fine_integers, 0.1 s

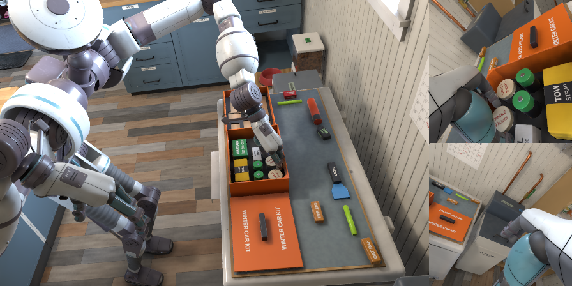R 426 -503 418, 0 -1 -100, 100 0 0, 119, tips 21 -14 152, 30 130 154, 6 130 155. L 717 11 60, 12 8 -99, -68 73 -2, 35, tips 22 -20 153, 22 -96 155, 9 -55 82. Base. Camera 801 -865 1018, -22 69 -69, 97 19 -13
42613,-50308,41756,22158,22174,-49,11900,2128,-1360,15190,2994,12960,15360,575,13026,15451,71746,1099,6043,-10987,27857,508,3542,2186,-1965,15326,2157,-9593,15470,882,-5501,8242,0,0,0

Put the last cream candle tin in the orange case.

42616,-50302,41760,22159,22174,-49,11900,2124,-1353,15192,2996,12954,15362,572,13023,15453,71740,1105,6061,-10989,27859,516,3747,2183,-1747,15331,2174,-9690,15471,882,-5401,9142,-2,-4,-1
